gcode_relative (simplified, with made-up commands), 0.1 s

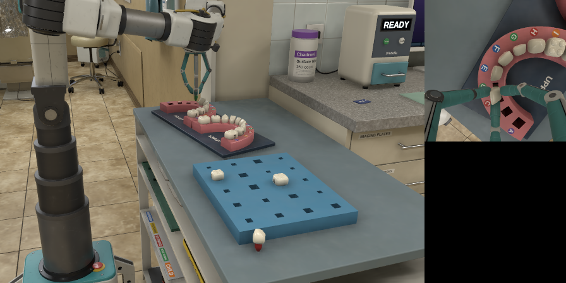R 505 213 89, 0 0 -100, -96 -27 -1, 13, tips 0 -13 199, 12 7 199, -10 6 199. Base. Camera 66 -1328 527, 29 88 -37, 95 -31 2

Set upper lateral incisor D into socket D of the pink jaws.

G91 G1 X-0.3 Y-0.5 Z-8.1 A0.0 B0.0 C0.0 S0.0
